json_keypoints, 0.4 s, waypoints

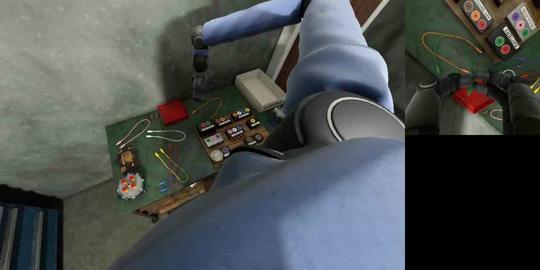R 670 -497 1031, 2 0 -100, -52 85 -1, 0, tips 0 -9 159, 15 10 158, -15 12 161. Base. Head -39 58. Camera 110 -54 1743, 41 -33 -85, -63 -77 0
{"arm": {"points": [668.1, -496.5, 1151.4, 675.7, -505.1, 1031.6, 665.3, -488.0, 1031.3], "thumb": [0.0, -9.4, 158.7], "index": [15.2, 9.7, 157.8], "middle": [-15.2, 11.6, 161.0]}, "base": [0.0, 0.0, 0.000], "head": [-0.688, 1.012]}

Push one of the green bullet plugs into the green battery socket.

{"arm": {"points": [636.0, -474.6, 1257.1, 641.7, -482.5, 1137.1, 631.4, -465.4, 1137.1], "thumb": [0.0, 2.2, 150.7], "index": [15.2, 5.8, 155.2], "middle": [-15.2, -2.5, 154.1]}, "head": [-0.686, 1.012]}
